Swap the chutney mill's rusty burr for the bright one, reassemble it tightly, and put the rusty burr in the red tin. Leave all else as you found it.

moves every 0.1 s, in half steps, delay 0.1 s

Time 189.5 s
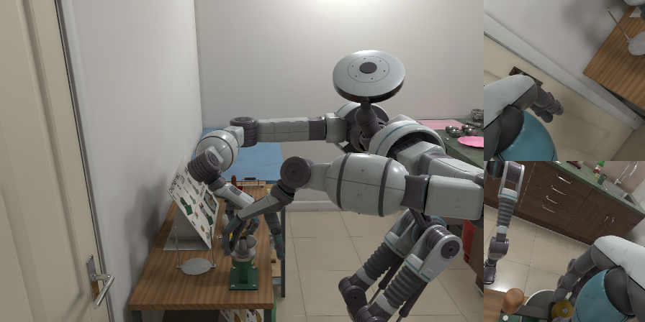C520 R497669564499600502590502457021t522537653i534577654m509580654e501616673 L507650497493596474596500472119t522513651i530370653m506370655e638599453

R503502500497606500500
R504502499497598500500t503529490e511444590
R502502499496588501500m500486495
R502500499497578502500
R502502499498572501500
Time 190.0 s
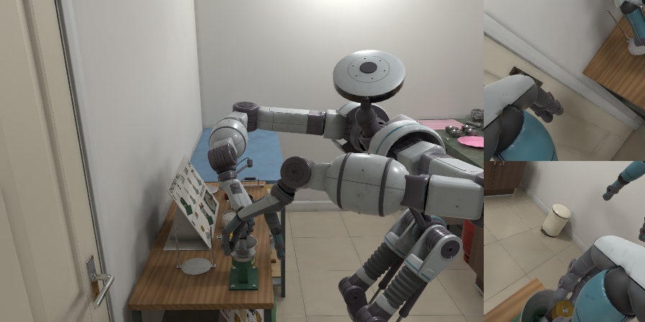C520 R498669564500600501527501404021t521537653i533577654m508580654e503605696 L507650497493596474596500472119t522513651i530370653m506370655e638599453

R500502497498566501500e517414515
R499502498498564501500
R500502500498562501500e512446499
R499502498500562500500e498508501
R499504498501566502500e486560498
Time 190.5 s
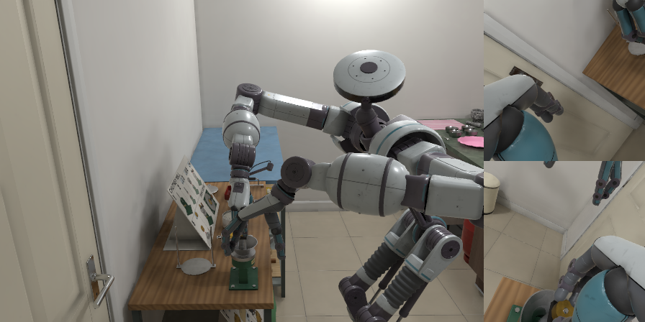C520 R498669563500600500471500404021t521537653i533577654m508580654e507587699 L507650497493596474596500472119t522513651i530370653m506370655e638598453

R499502498501574502500e482590486
R499502498500578503500e484572472
R499502498500574503500
R499502498502566503500
R499502498503562500500
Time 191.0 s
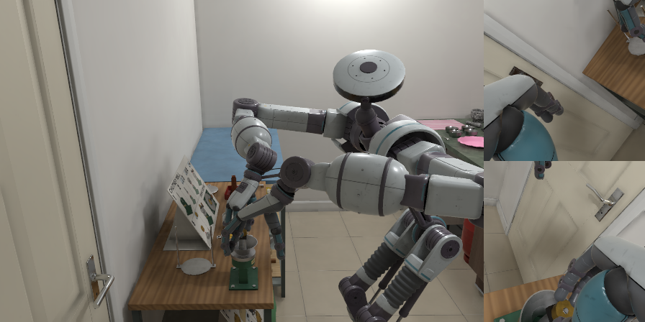C520 R498669563500600499418500443021t520537653i533577654m508580654e503601693 L507650497493596474596500472119t522513651i530370653m506370655e638598453

R497502500503560500500
R497502500503560500500e497490434
R496500501504560502500
R497500502503562500500t509529490m499484494e502486430
R497500502501556502500e503478442
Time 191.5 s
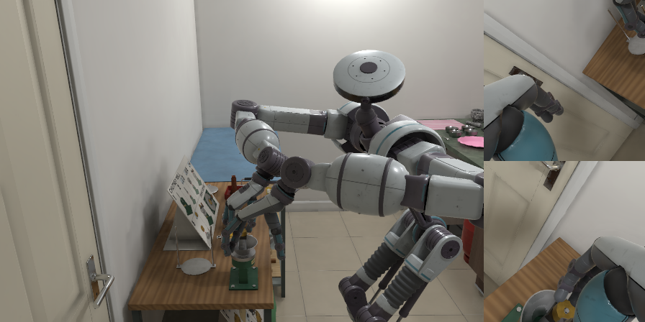C520 R498669562500600499401500485021t516537652i533576653m509581654e502600681 L507650497493596474596499472119t522513651i530370653m506370655e638598453

R498500504501534502500
Rt513529490i498490497m500484493
hold
hold
R498500504t515530490m498483493
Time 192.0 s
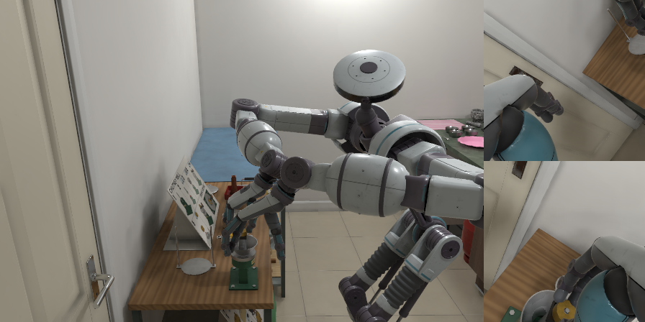C520 R498669562499600499400500504021t515537652i534575654m510582655e502598673 L507650497493596474596500472119t522513651i530370653m506370655e638598453

hold
hold
Rt516530489
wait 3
Rt517530489i497489496
hold
hold
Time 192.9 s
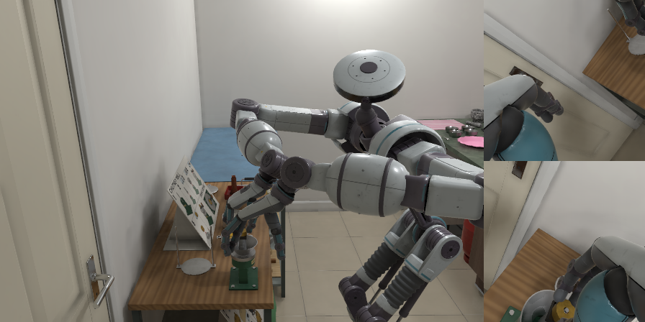C520 R498669562499600499400499504020t523538653i534575654m508581655e502597673 L507650497493596474596500472119t522513651i530370653m506370655e638598453

Rt509528489m500483492
Rt505527490
hold
hold
hold
Rt504527490
hold
hold
hold
Rt503527490
hold
hold
hold
hold
Rt502527490i498490497m499482492
hold
hold
hold
Rt501527490
hold
hold
hold
hold
Rt500527490i498491497
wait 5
Rt499527491
hold
hold
hold
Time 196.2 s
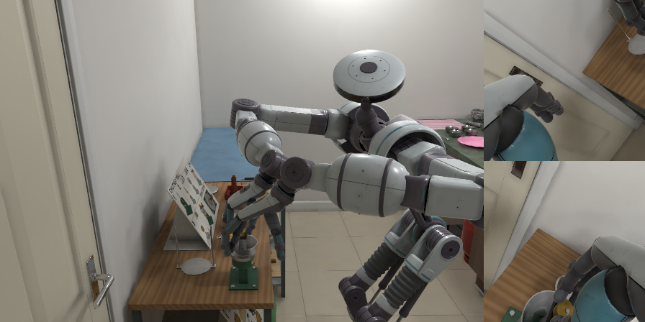C520 R498669562500600499400500505019t523538653i533575654m508581654e502598673 L507650497493596474596500472119t522513651i530370653m506370655e638598453

R500500503500500500500
hold
R500500503t499527490i499492497
hold
Rt499521493i499494498m500486494
R499500506t499507498i499498499m500495498
R499500506502500499500t500499500i499501500m500501500
R499498506
Ri500501500
Rt499500500i500501500m500501500
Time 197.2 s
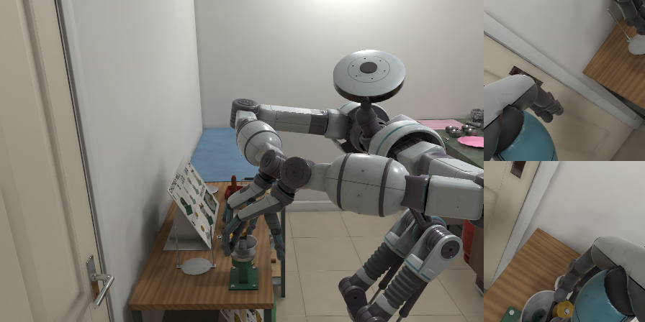C520 R497669562500600500400500506024t524536653i533577654m507583655e502598673 L507650497493596474596500472119t522513651i530370653m506370655e638598453

R501498504t499498500i500502500m500503500
R500486503t498494500i500507500m500506500
R500472503t498493500i499509501m501504500
R498444504500500500500t498495500i500508501m501501500
R499426511500498500500t499499500i500503500e507456519 Le500500500
